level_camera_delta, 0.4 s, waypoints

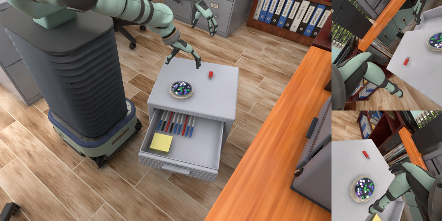R 67 543 697, -7 100 -6, 100 6 -6, 81, tips 13 -19 99, 18 98 99, 4 98 101. L 162 512 895, -1 100 1, -79 -2 61, 81, tips 13 10 103, 18 -89 104, 3 -90 105. Camera 1260, 0 76 65, 100 0 0

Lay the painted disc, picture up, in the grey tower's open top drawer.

R500537499500500500500t500500500i500500500m500500500 L500537500500500500500
